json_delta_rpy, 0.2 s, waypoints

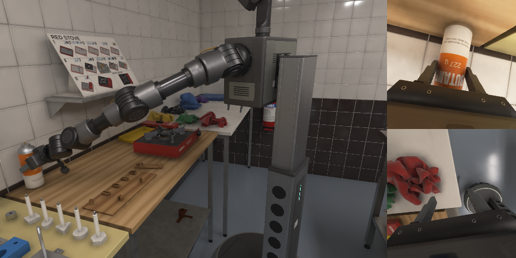R 403 -381 133, 16 -7 -98, -93 -34 -13, 76. L 638 799 94, 82 29 -50, -34 94 0, 64. Camera -444 1059 513, 62 -73 -30, -77 -64 -2

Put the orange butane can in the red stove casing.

{"right": {"position": {"x": 0.0, "y": 0.1, "z": 0.0}, "rotation": {"roll": 0.6, "pitch": 0.5, "yaw": -0.1}}, "left": {"position": {"x": 0.2, "y": -2.1, "z": 11.7}, "rotation": {"roll": 0.1, "pitch": 0.0, "yaw": 0.0}, "grip": 0.49}}
